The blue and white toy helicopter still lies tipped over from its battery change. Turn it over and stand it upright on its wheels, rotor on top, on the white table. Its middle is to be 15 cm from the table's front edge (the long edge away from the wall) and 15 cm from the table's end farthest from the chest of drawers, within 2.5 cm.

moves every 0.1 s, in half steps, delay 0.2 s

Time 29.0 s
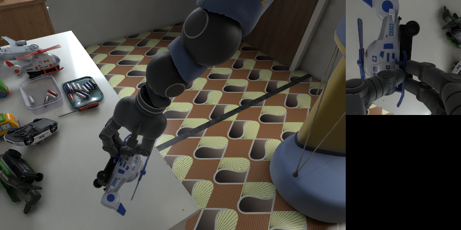C546 R473624336454589507413454515000t500491676i515511678m485511678e577471383

R506540500506488504500e456544512
R502536499e452546520
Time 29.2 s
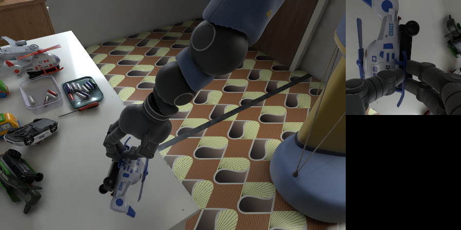C546 R473628336452587506413452506000t500491676i515511678m485511678e575473383

R503526501e458540520
R504516501e467532515
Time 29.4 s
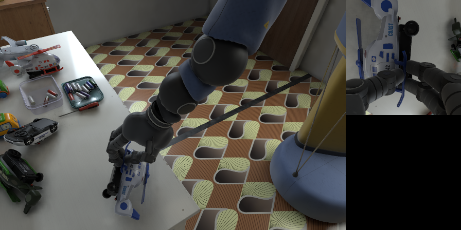C546 R473632336451587506413451503000t500491676i515511678m485511678e573475384

R504504501
hold
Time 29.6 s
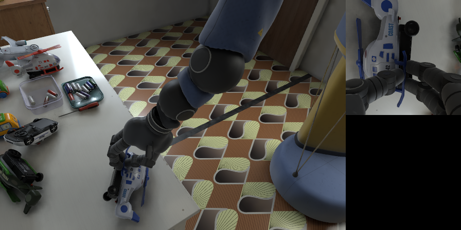C546 R473635336451587506413450503000t500491676i515511678m485511678e567479388

hold
hold
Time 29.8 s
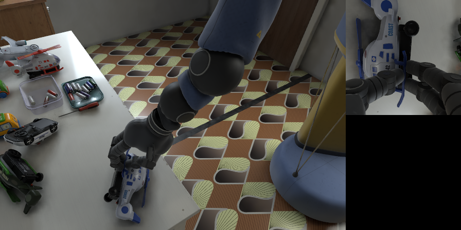C546 R473636336451587506413450503000t500491676i515511678m485511678e567479388

hold
hold
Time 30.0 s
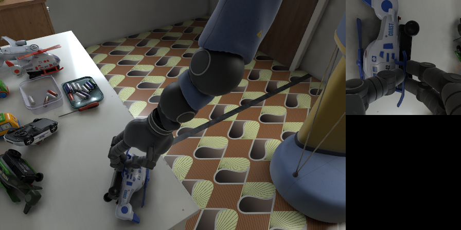C546 R473636336451587506413450503000t500491676i515511678m485511678e567479388

hold
Rt500516493m500485493
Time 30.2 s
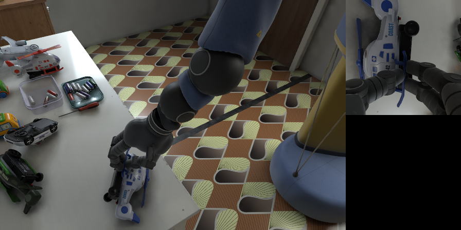C546 R473636336451587506413450503000t500491676i515511678m485511678e567479388

hold
hold
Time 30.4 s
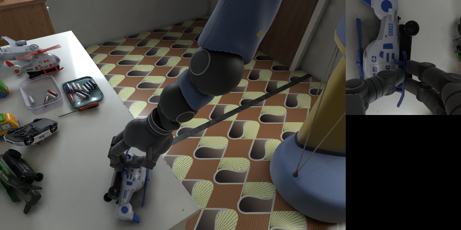C546 R473636336451587506413450503000t500491676i515511678m485511678e567479388

Rt500508497i500492497m500492497e487516506
Rt500500499i500499500m500499500e482518514
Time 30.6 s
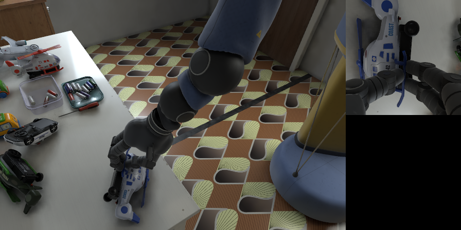C546 R473636336451587506413450503000t500491676i515511678m485511678e567479388

Rt500499500i500502500m500502500e478518518
R503494501t500498500i500503500m500503500
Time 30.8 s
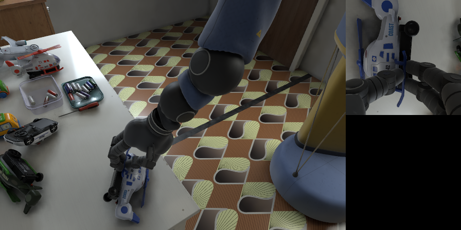C546 R473636336451587506413450503000t500490676i515511678m485511678e566479389

Rt500497499i500504499m500504499e485516507
Rt500492500i500508500m500508500
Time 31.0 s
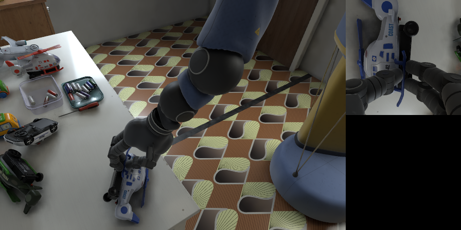C546 R473635336451587506413450504002t500488677i515513678m485513678e564480392

Rt500491500i500507500
R505494503i500506500
